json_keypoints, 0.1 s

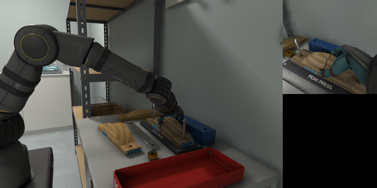R 583 -5 876, 0 57 -82, 100 0 0, 50, tips 13 8 105, 17 70 106, 3 71 106. Base. Camera 229 -571 1118, 39 90 -20, 92 -40 1
{"arm": {"points": [583.0, -73.4, 974.4, 547.7, -5.1, 875.9, 617.6, -5.0, 875.7], "thumb": [12.8, 8.3, 104.8], "index": [17.3, 70.4, 105.6], "middle": [3.3, 71.0, 105.5]}, "base": [0.0, 0.0, 0.000]}

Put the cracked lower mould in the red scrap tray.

{"arm": {"points": [581.5, -73.7, 977.6, 553.7, -5.4, 879.0, 608.6, -5.3, 878.9], "thumb": [15.8, 48.0, 92.8], "index": [17.4, 44.4, 99.7], "middle": [3.4, 56.0, 101.5]}, "base": [0.1, 0.0, 0.000]}
